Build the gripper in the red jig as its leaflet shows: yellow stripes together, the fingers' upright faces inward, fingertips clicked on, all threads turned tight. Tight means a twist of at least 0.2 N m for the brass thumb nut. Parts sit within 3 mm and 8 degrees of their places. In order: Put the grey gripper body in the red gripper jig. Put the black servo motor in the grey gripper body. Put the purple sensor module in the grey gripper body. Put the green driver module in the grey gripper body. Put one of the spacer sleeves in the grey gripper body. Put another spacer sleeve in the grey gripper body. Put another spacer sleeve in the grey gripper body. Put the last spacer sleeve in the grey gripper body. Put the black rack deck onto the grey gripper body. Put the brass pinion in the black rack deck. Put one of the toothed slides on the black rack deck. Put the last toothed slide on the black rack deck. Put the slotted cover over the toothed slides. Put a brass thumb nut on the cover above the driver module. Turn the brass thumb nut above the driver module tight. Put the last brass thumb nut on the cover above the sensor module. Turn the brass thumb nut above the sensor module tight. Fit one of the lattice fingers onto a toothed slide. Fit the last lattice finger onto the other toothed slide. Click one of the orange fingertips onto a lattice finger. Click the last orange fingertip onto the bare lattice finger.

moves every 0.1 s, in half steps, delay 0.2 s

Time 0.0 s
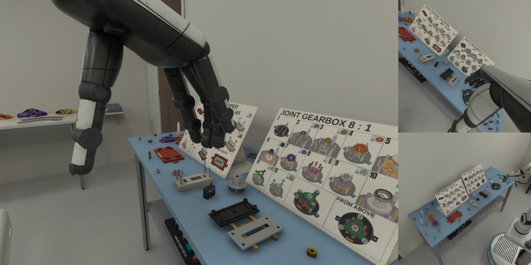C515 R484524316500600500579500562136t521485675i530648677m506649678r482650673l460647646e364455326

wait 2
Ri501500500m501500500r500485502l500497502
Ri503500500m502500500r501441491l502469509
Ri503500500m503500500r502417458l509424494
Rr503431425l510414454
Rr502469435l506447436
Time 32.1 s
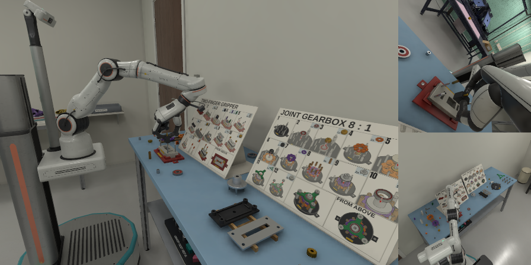C515 R457578501482594528410495457005t525546654i526582657m509564589r485561580l469559572e396495513

R496506499
R498500499
hold
hold
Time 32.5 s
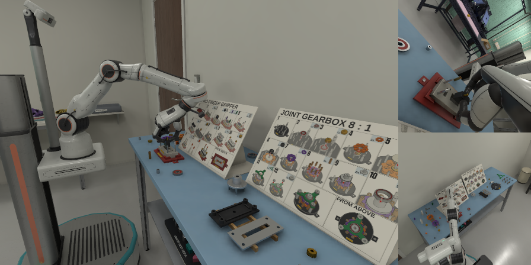C515 R457583502481594529409495458005t525546654i526582657m509564589r485561580l469559572e397496512

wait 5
R498498501
R498500501498498501500
R500502500496496501500
R501504502496496501500
R498506501
R498504501t501507498i502492496
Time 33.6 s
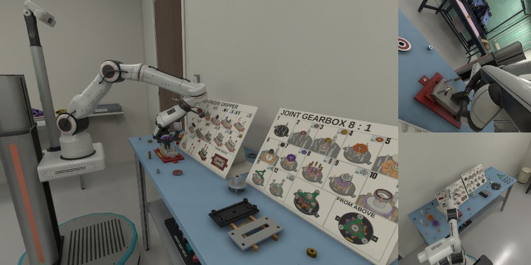C515 R457583502480594527410494457005t525546654i526582657m509564589r485561580l469559572e398497513

R498502501
R498502501
R498504499
R498502499
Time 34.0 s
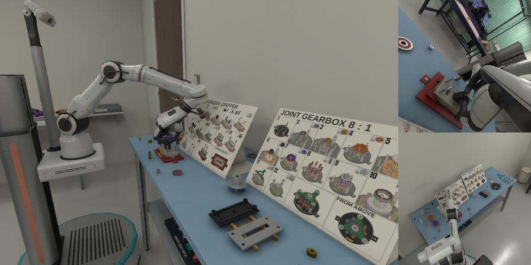C515 R457585502480594527410493456006t525546654i526582657m509564589r485561580l469559572e398497513

R498502501i501493496
R498502501t501506498
R498506501
R498510501t501507498i501492496
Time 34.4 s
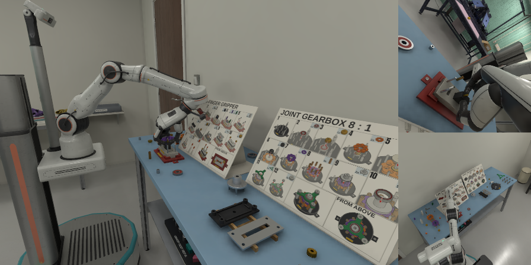C515 R457586501480594527410493456005t525546654i526582656m509564589r485561580l469559572e399498513

R498498501t501509497i501490495
hold
Rt501510497i502490495
hold
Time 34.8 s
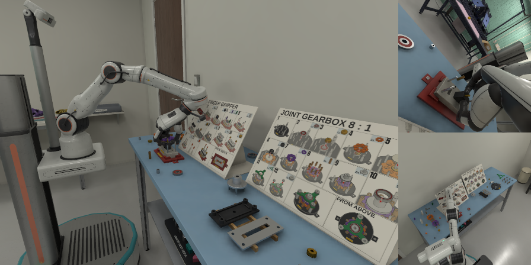C515 R457586502480594527410493456005t524546654i526582656m509564589r485561580l469559572e399498513

hold
hold
R496494501
R496490501t501508497
R498490501
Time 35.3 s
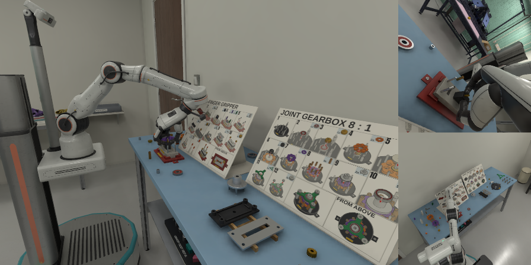C515 R457586502480594527410493456005t525546654i526582656m509564589r485561580l469559572e399498513

Ri501491496
hold
hold
Rt501507498
Ri502492496
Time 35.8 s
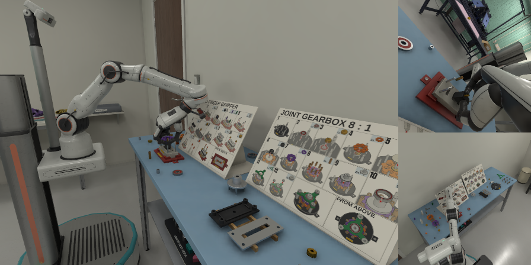C515 R457585502480594527410493456005t525546654i526582656m509564589r485561580l469559572e398497513

R498498499
hold
Rt501507497
Ri501493496
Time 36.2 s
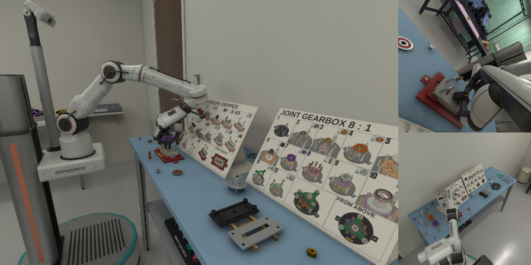C515 R457585501480594527410493456006t525546655i526582656m509564589r485561580l469559572e398497513

hold
hold
hold
hold
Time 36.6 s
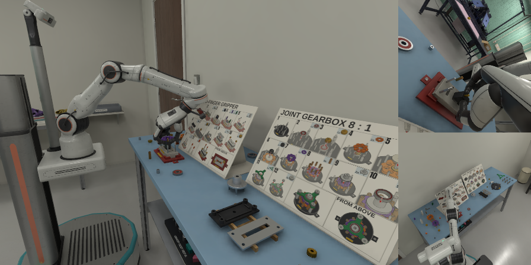C515 R457585501480594527410493456006t525546655i526582656m509564589r485561580l469559572e398497513

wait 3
R498500499502500499500
R498500499504500501500
R496500501505500503500
hold
R498498501502500501500t501508497i501492496
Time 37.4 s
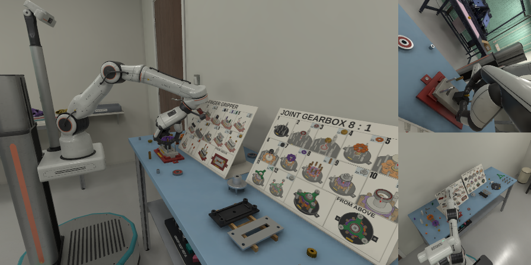C515 R457585501479593529410494456006t525546655i526582656m509564589r485561580l469559572e399498513

R498498499
R498498499504500501500
hold
R498500501
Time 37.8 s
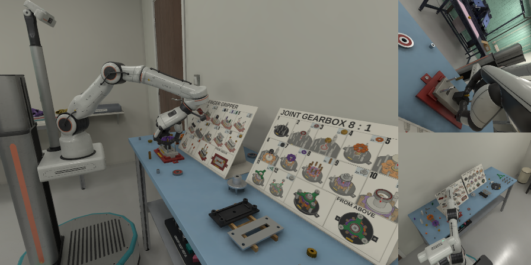C515 R457585502478592531410494456006t525546655i526582656m509564589r485561580l469559572e399499512

R498500501502500501500
hold
R498498499502500501500
hold
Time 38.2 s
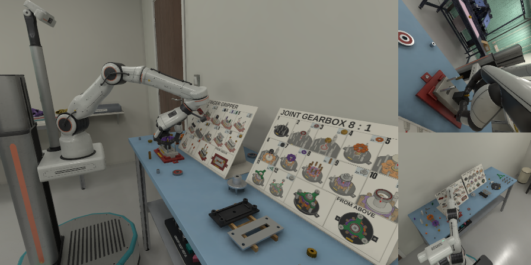C515 R457585502477592533411493456006t525546655i526582656m509564589r485561580l469559572e400499512

R496498501504500499500
R496498501
R498498499502500501500
R498500501502500501500
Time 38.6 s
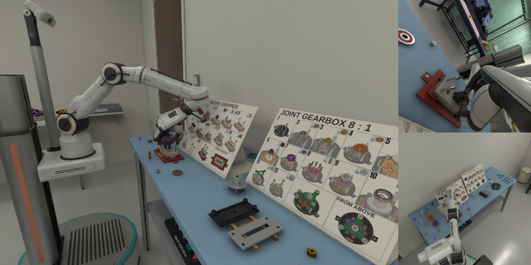C515 R457585502477591535411494456006t525546655i526582656m509564589r485561580l469559572e400499511

R498500501502500501500
R498500501502500501500
hold
R498500501502500501500
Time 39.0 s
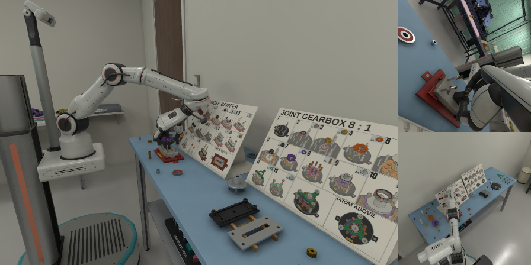C515 R457585502476590536411494455006t525546655i526582656m509564589r485561580l469559572e401500511

R496498501504500501500
R496500499
R498500499
R498502501
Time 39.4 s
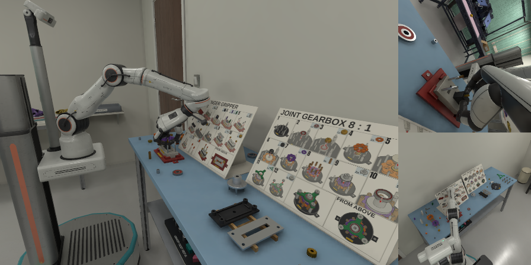C515 R457586502475589538411494456006t525546655i526582656m509564589r485561580l469559572e401501510

R498502501
R498504501
R498506499
R498508501
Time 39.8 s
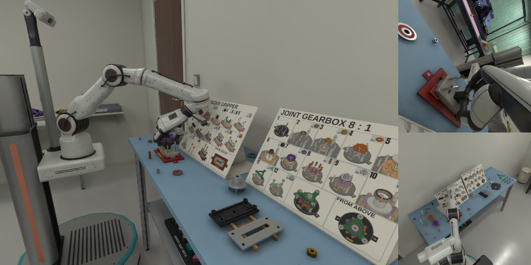C515 R457587502475589538411494456006t525546655i526582656m509564589r485561580l469559572e401501510

R498508501
R498506501
R496506499
R498504499
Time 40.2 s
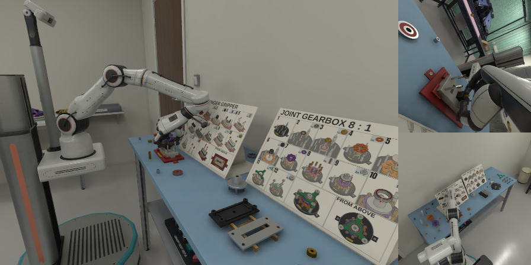C515 R457589502475589538411494456006t525546655i526582656m509564589r485561580l469559572e402502510

R498504501
Ri502491496
R498498501t502509497
hold
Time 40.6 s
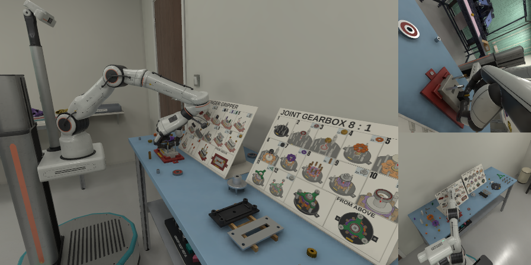C515 R457590502475589538411495456005t524546654i526582656m509564589r485561580l469559572e402502510

Ri501490495
hold
hold
hold
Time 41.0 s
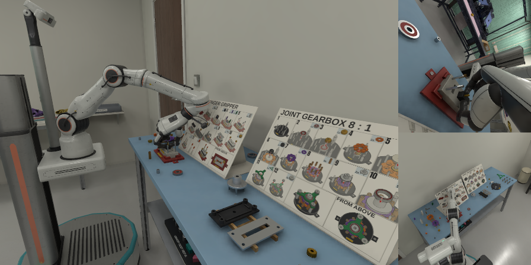C515 R457589502475589538411494456005t524546654i526582656m509564589r485561580l469559572e402502510

Rt502508497i502492496
R496500501t501503499i501496499
Rt500499500i500501500
Rt500499500
Rt500498500i499502500
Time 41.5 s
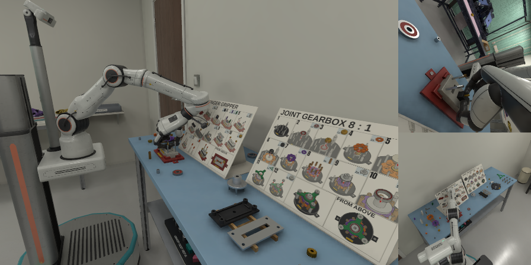C515 R457589502475589538411494456006t525546654i526582656m509564589r485561580l469559572e402502510

Rt500497500i500502500
Rt500495501i499505500m500500501r500500501l500500501
Rt500494501i499509500m500499507r500498506l500500504
Rt500494501i499508500m500497510r500498505l500499505
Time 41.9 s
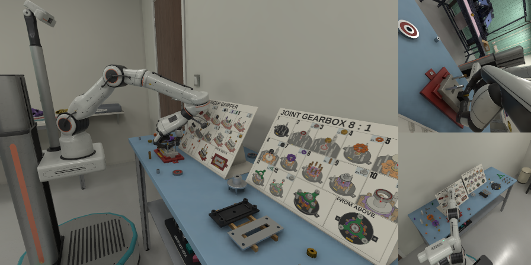C515 R457590502475589538411494456009t524543654i525584656m509564589r485561580l469559572e402502510

Ri499503500m500498511r500498509l501498505
Rm500500508l501499504
Ri500499500m500501506r500499507l502497505
Rt501498502r500500503l501498504
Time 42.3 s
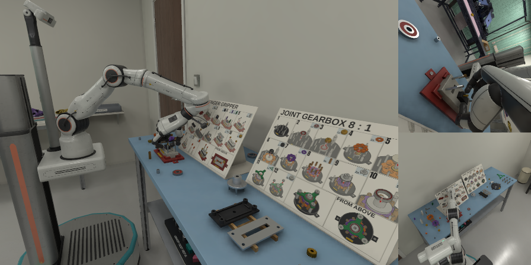C515 R457590502475589538411494456016t524539654i524592656m509561601r486558588l469558578e402502510

Rr500500502l501498504
Rt501499502r500500501
hold
R498494501496500499500
R496486501491498496500t501499501
